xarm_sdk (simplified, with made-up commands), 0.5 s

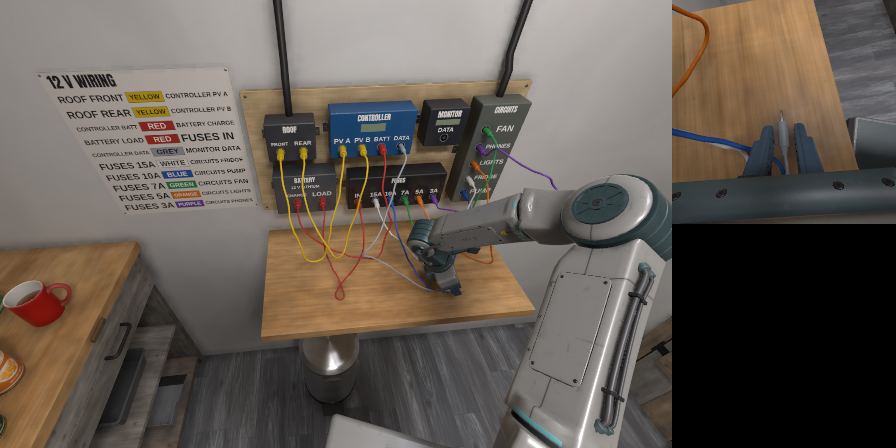R 558 -20 887, 13 -51 -85, -97 -25 1, 21. Base. Head 15 43. Camera 4 171 1576, 71 18 -68, 25 -97 0
arm.set_servo_cartesian([557.8, -19.6, 887.0, 179.4, -32.0, -75.1])
arm.set_gripper_position(159)
base.move(0.0, 0.0, 0.0)
head.move(14.5, 43.0)

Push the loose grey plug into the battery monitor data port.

arm.set_servo_cartesian([557.2, -19.0, 876.8, 179.7, -31.7, -74.9])
